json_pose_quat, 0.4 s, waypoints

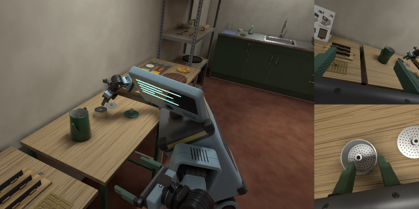R 593 -451 905, 44 -17 -88, -36 -93 0, 42. L 304 423 1185, 84 -53 -12, -51 -84 16, 110. Base. Camera 265 888 1699, -2 -87 -50, -100 -3 9
{"right": {"position": [0.593, -0.451, 0.905], "rotation": [0.044, 0.954, -0.178, 0.236], "gripper": 0.042}, "left": {"position": [0.304, 0.423, 1.185], "rotation": [0.236, 0.732, -0.149, 0.622], "gripper": 0.110}, "base": [0.000, 0.000, 0.000]}

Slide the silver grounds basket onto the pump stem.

{"right": {"position": [0.622, -0.439, 0.858], "rotation": [0.044, 0.955, -0.177, 0.235]}, "left": {"position": [0.304, 0.424, 1.185]}}
